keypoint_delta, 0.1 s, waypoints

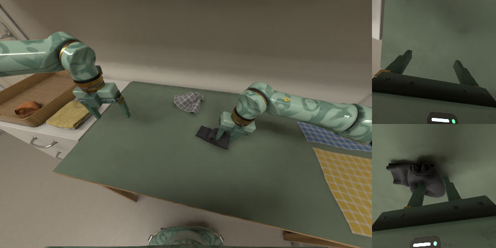R 158 426 281, -18 98 3, 97 18 -17, 45. L -273 333 322, 1 100 -1, 100 -1 3, 100. Base. Head 0 50. Camera 1253, 0 77 64, 100 0 0

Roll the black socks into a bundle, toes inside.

R500500500500501500500501500 L501500500499500499499500502 B500500500 E501499
